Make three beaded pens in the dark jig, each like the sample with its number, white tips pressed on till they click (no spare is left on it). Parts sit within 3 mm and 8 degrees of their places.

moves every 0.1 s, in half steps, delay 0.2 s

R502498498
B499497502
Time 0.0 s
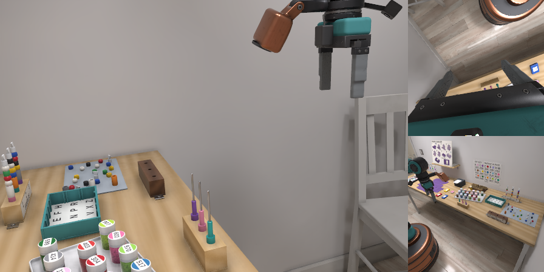C514 R561525416500600500512500401110

B498490507
B496479514
B495468521
B493459527
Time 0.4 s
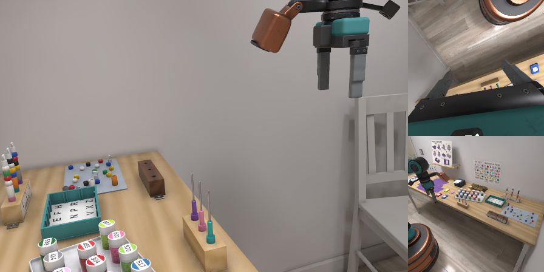C514 R559525417500600500514500401110

B492451532
B491444537
B490439540
B490436543
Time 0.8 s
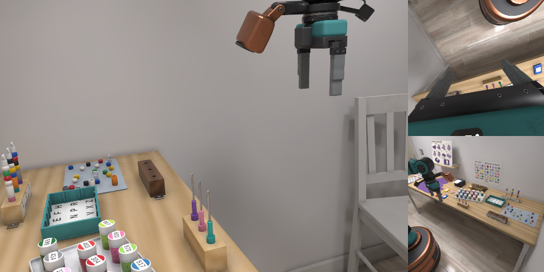C514 R551525428500600500523500403110

B490433544
B490433544
B490435543
B491438541
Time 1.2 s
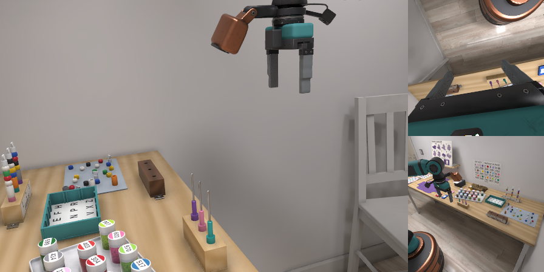C514 R538526441500600500536500407110

R503496497 B491443538
B492450534
B493458528
B494467522
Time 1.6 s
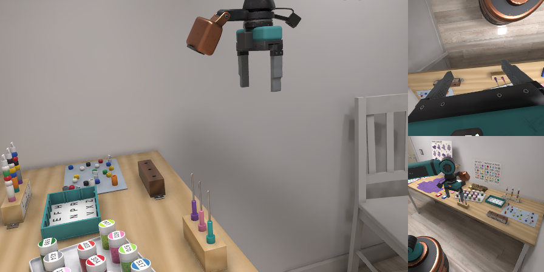C514 R525526451500600500547500411110

B496476516
B498487509
hold
B499500500
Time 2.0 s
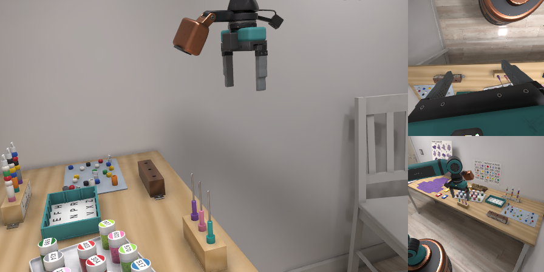C514 R519526454500600500551500414110

B499499501
B499497502
B500496502
B499495503
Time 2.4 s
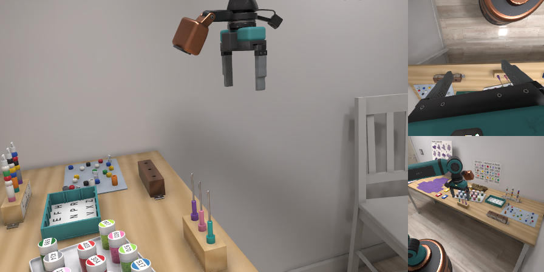C514 R519525454500600500551500414110

B499495504
B499494504
B499493504
B498492505
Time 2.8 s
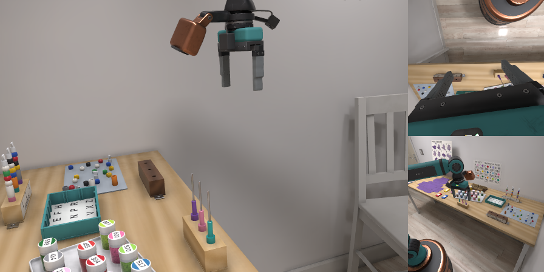C514 R518525455500600500552500415110

B498492505
B499492506
B499491506
B498490506
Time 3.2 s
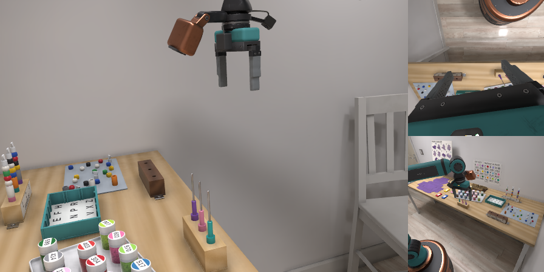C514 R516525456500600500553500415110

B498490507
B498490507
B498489507
B498489507
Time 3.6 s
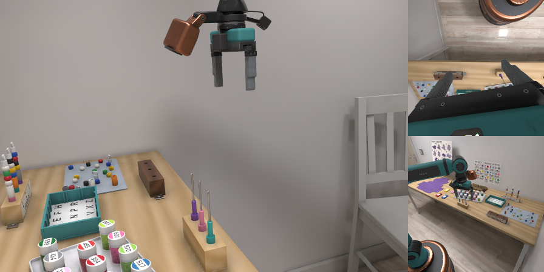C514 R514525458500600500555500417110

B498489507
B498490507
B498490507
B498490507
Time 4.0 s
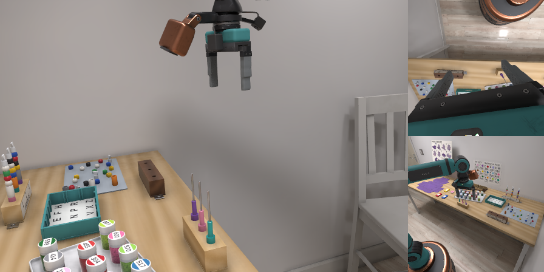C514 R511525459500600500557500418110

B498490507
B498490507
B498490506
B498491505
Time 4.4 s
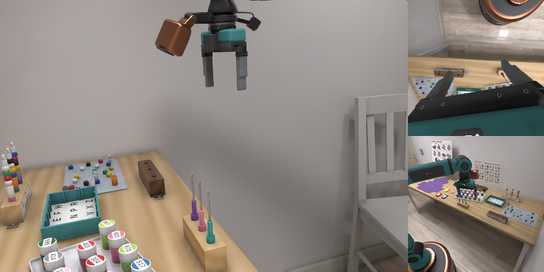C514 R508525460500600500559500419110

B499492505
B499493505
B499493505
B499494504
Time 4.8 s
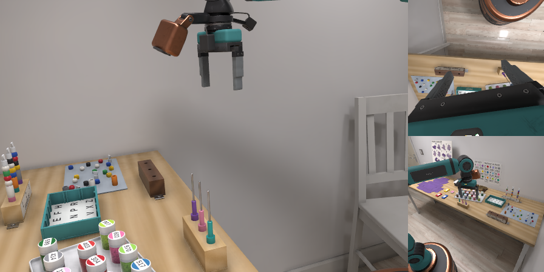C514 R506525461500600500560500420110

B499495504
B499496503
B499496502
B499497501
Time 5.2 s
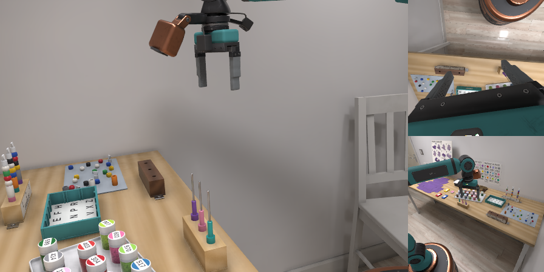C514 R505525462500600500561500421110

B500498501
hold
hold
hold
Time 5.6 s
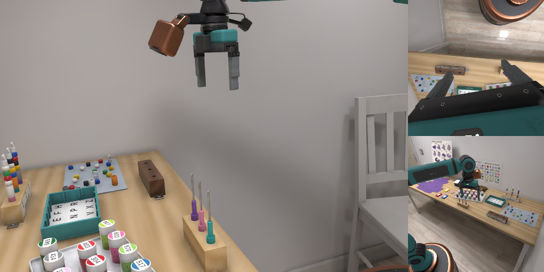C514 R504525462500600500561500421110

hold
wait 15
B504495500
B512486500
B522475500
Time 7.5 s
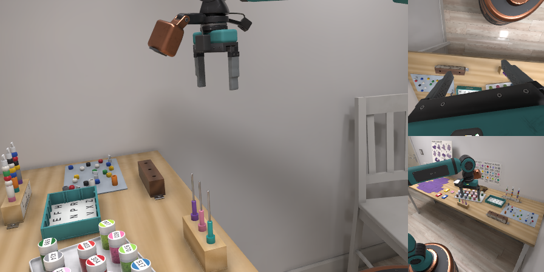C514 R504525462500600500561500421110

B531465501
B536459501
B538456501
B538456500
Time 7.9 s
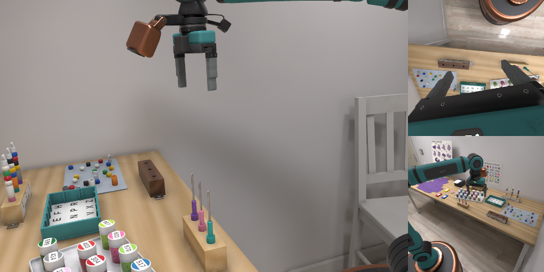C514 R486526466500600500561500421110

B535460500
B528468500
B519478501
B510489501
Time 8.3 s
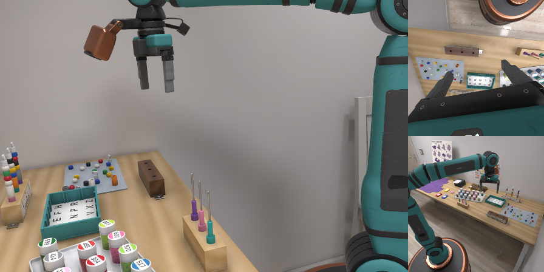C514 R463526470501600500561500421110

hold
hold
hold
hold
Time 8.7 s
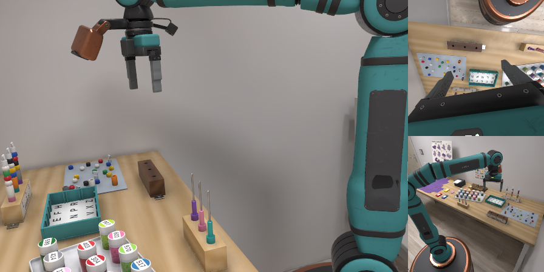C514 R460525470500600500561500421110

hold
hold
R509498489500500500460
R514502475500500500460
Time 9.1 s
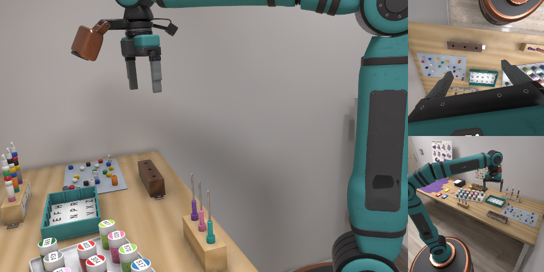C514 R460525471500600500561500421110

R526514447500504500460
R537526423500508500460
R545536401499512502460
R549540394499514502479
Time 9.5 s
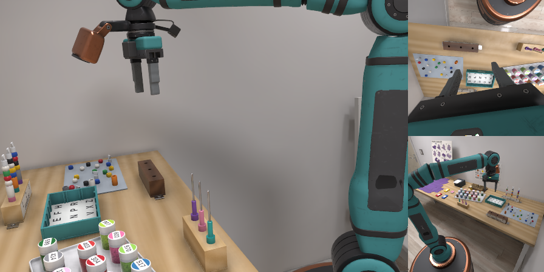C514 R464528462501600500559500420048

R550542391499516502500
R550542389500516500500
R551542390500518500500
R551540391499518502500
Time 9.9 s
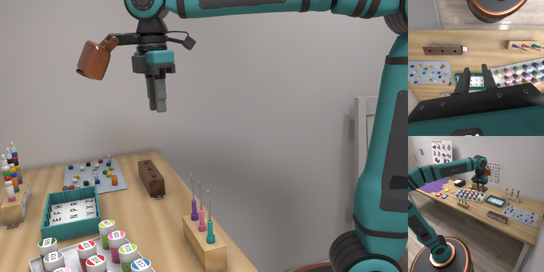C514 R472537441500600501551500414027

R550542390497518501500
R552542392497518501500
R548542390498516499500
R550540393498514499500
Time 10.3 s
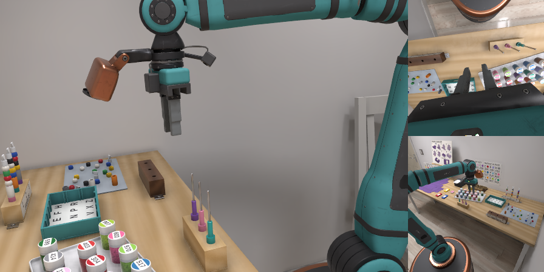C514 R482545421500600501541501409027

R543536405498512499500
R537530420
R528522442
R518512460
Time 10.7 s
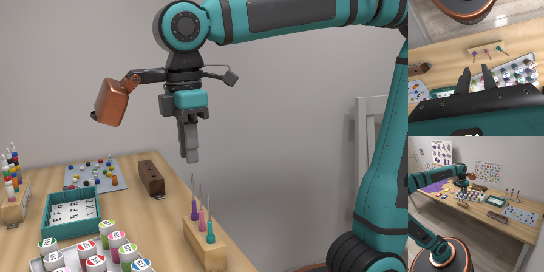C514 R490552402500600501533501406027

R509506480
hold
hold
hold
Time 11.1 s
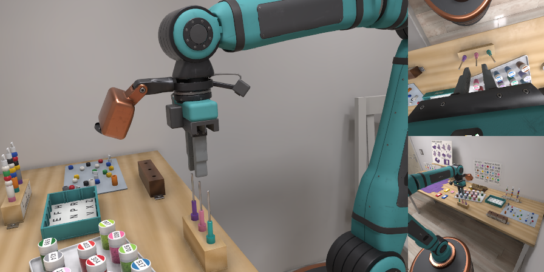C514 R492554397500600500533500406027

hold
hold
R502496501
R504496501
R504496501
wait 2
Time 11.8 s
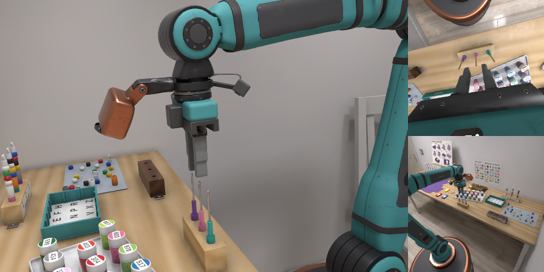C514 R492554397500600500533500406027

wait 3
R502514501
R502534501
R502562501
R503580499
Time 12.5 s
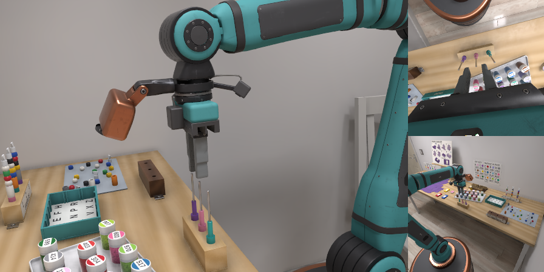C514 R492557397500600500533500406027

R504584499
R504574501
R504554501
R502536501499502502500
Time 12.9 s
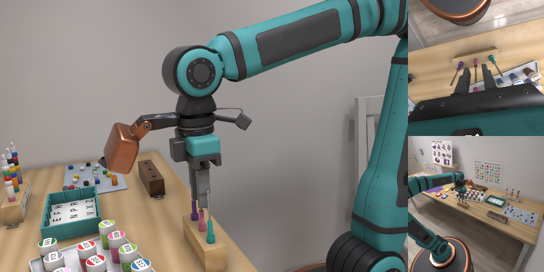C514 R493572397501600500533500406027

R500516500
hold
hold
R502498501500500500473
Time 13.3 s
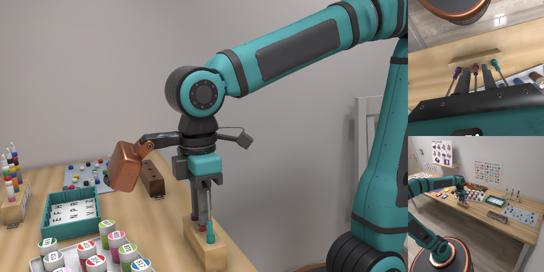C514 R493577397500600500532500405027

hold
hold
hold
hold
hold
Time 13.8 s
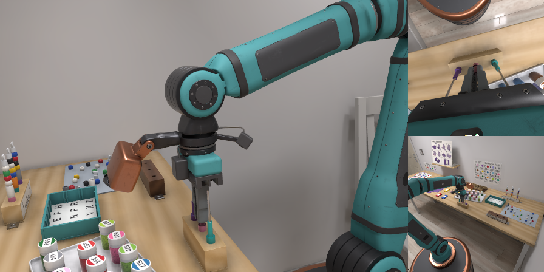C514 R493577397500600500532500405007

R502484501
R502464501
R501432503
R501406503
R500386506
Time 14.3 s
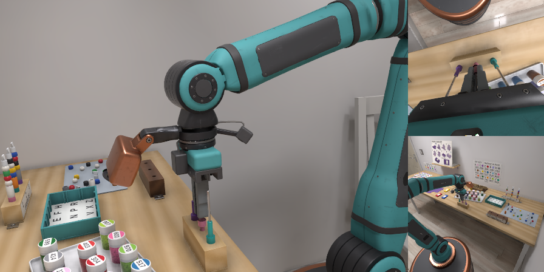C514 R493571397500600500532500405007

R499378510
R493378521
R487382532
R479392550
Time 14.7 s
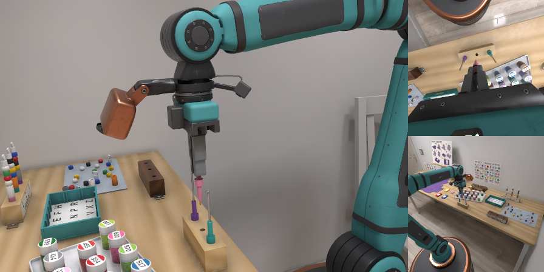C514 R492549399500600500533500405007

R472404569
R463430589
R456454603
R453476613
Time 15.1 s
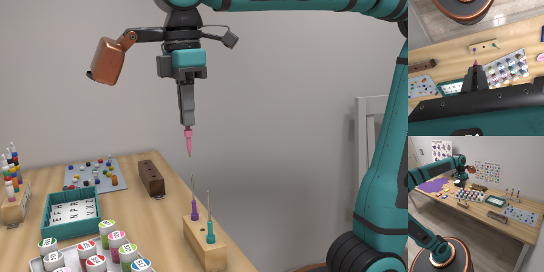C514 R487531410500600499532499405007

R450486616
R451490619
R451492619
R451494619
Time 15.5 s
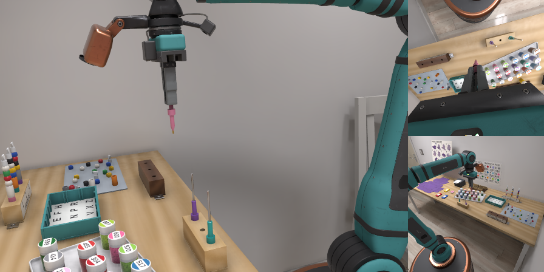C514 R477527431500600499532499405007

R452498617
R451512612
R455532607
R462564593502498501500
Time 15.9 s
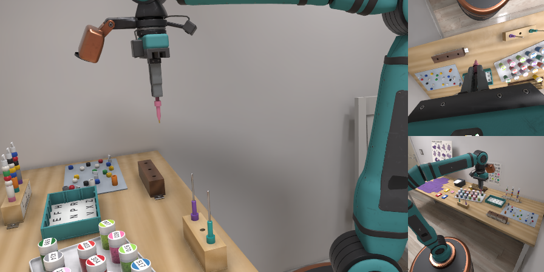C514 R468527453500600499532499405007

R470590574
R481608550
R488614534
R494604517
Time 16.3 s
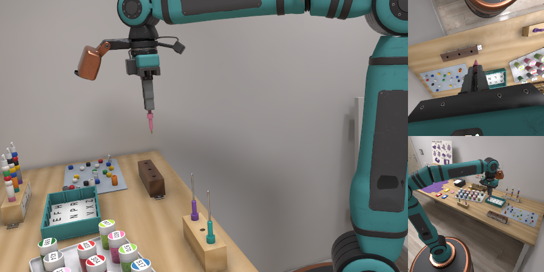C514 R461542468500600499533499406007

R499586510
R501562504
R504542501
R503520499
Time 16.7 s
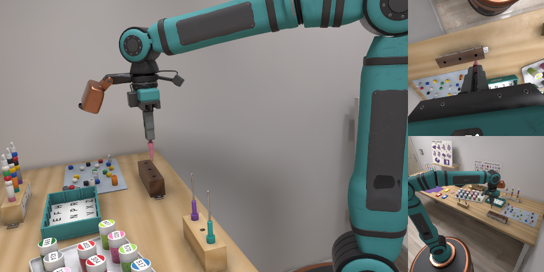C514 R460560470500600500533500406007

R503506499
hold
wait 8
R504510499
R504522499
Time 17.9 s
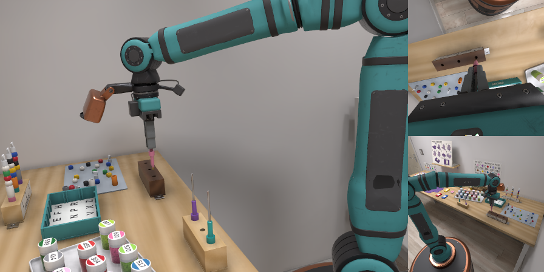C514 R460562470500600500533500406007

R503534499
R503538499
R503540499
R503536499
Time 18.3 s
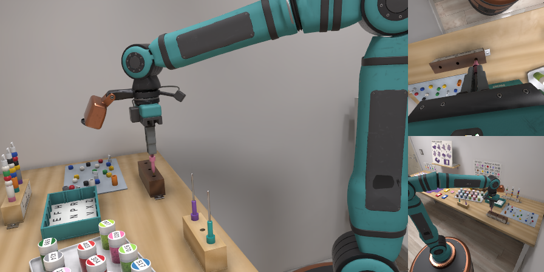C514 R460568470500600500533500406007

R502530501
R502524501
R502518501
R503512499
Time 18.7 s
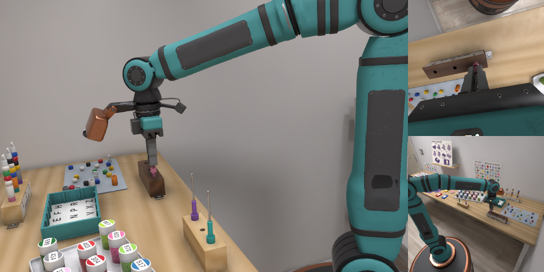C514 R460575470500600500533500406007

R504506499
R504500499500500500519
hold
hold
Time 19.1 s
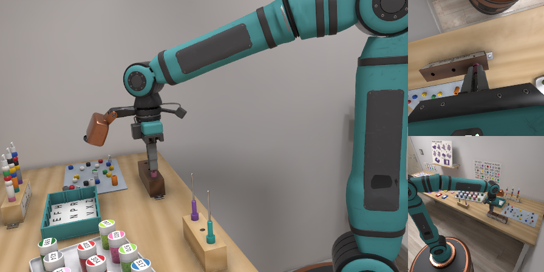C514 R460577470500600500533500406015

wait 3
R502484501
R502466501
R503436499
R503412499
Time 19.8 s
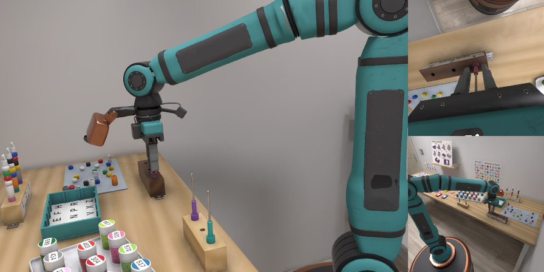C514 R460576470500600500533500406026

R504392495
R505386491
R513388475
R522396455
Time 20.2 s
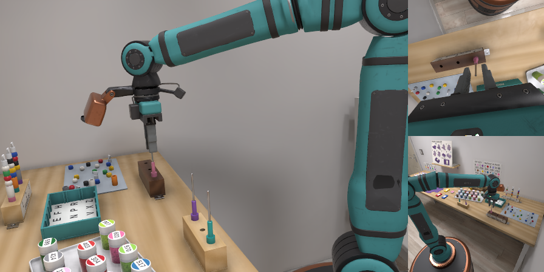C514 R461559470500600500533500406026

R533420429
R540448410
R545480397
R549500392
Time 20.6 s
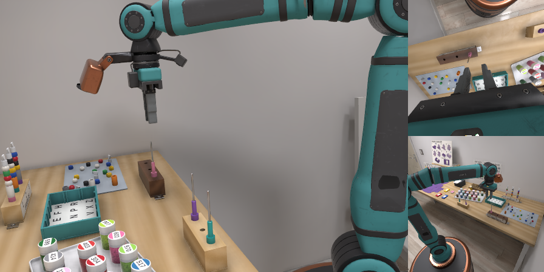C514 R465542460500600500533500406026

R549512390
R549518392
R549518392
R547520391
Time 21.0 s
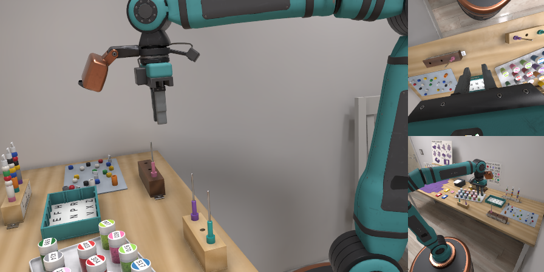C514 R473542440500600501533501406026

R549518390
R547518391
R549518392
R547518391
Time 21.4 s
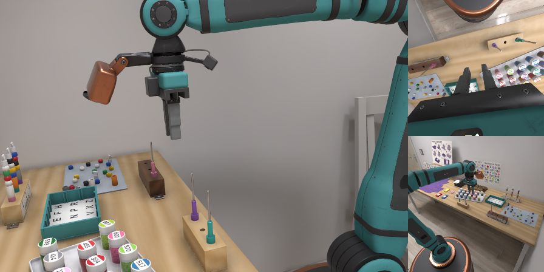C514 R482545419500600501533501406026

R549520392
R545520397498502499500
R540524412
R531530430
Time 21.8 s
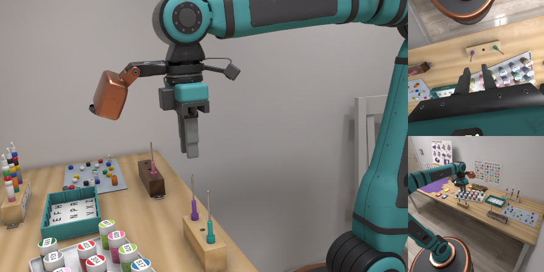C514 R491549399500600501533501406026

R521532457
R510528478
R505516493
hold
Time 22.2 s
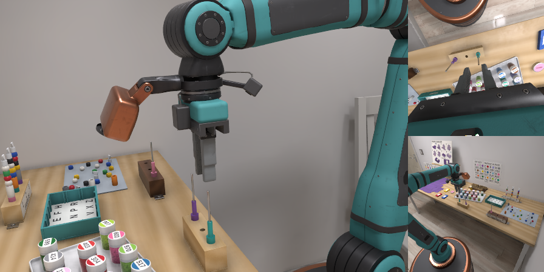C514 R496554387500600501533501405026

R502500501
hold
hold
hold
hold
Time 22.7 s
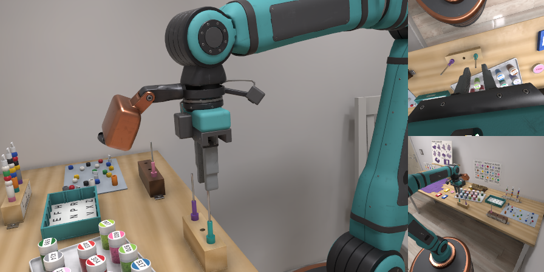C514 R496556386500600500533500405026

hold
R499498502
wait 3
R502514501
R502532501
R502558501
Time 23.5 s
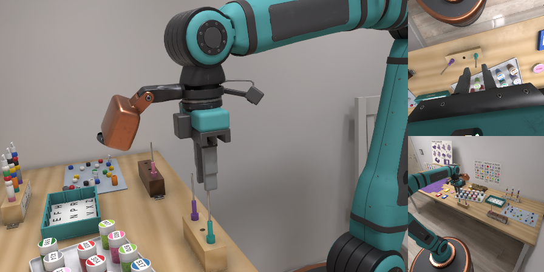C514 R496557386500600500533500405026

R504574501
R504578501
R501568503
R501550503
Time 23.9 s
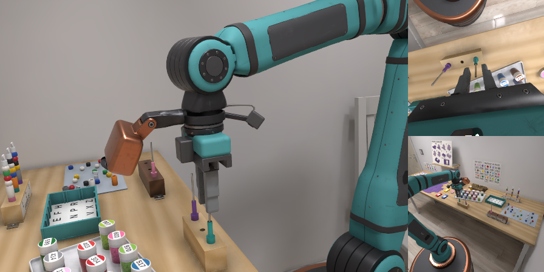C514 R496570386500600500533500405026

R502532501
R502516501
hold
hold
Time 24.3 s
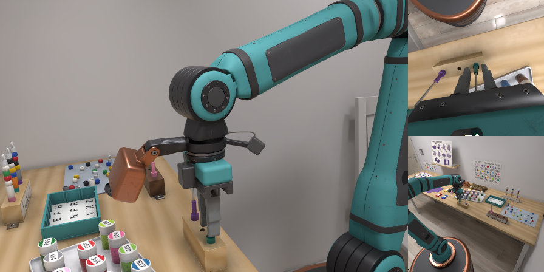C514 R496577386500600500533500405026

hold
R502498501500500500474
hold
hold
hold
